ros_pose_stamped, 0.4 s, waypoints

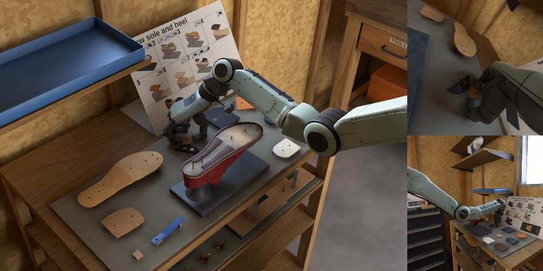R 789 -17 807, 0 0 -100, 73 68 0, 18, tips 22 30 128, 23 83 130, 8 52 90, -13 48 80. Camera 98 874 1808, 43 -62 -66, -82 -58 1
pose: {position: {x: 0.7891, y: -0.0172, z: 0.8067}, orientation: {x: 0.398, y: 0.918, z: 0.000, w: 0.003}}
gripper: {position: 0.0183}
thumb: {thumb_x: 0.0222, thumb_y: 0.0301, thumb_z: 0.1283}
index: {index_x: 0.0228, index_y: 0.0827, index_z: 0.1299}
middle: {middle_x: 0.0079, middle_y: 0.0523, middle_z: 0.0896}
ring: {ring_x: -0.0135, ring_y: 0.0483, ring_z: 0.0799}

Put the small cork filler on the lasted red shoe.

pose: {position: {x: 0.7885, y: -0.0174, z: 0.8045}, orientation: {x: 0.397, y: 0.918, z: -0.001, w: 0.002}}
gripper: {position: 0.0105}
thumb: {thumb_x: 0.0223, thumb_y: 0.0351, thumb_z: 0.1283}
index: {index_x: 0.0230, index_y: 0.0765, index_z: 0.1309}
middle: {middle_x: 0.0079, middle_y: 0.0523, middle_z: 0.0897}
ring: {ring_x: -0.0134, ring_y: 0.0480, ring_z: 0.0802}
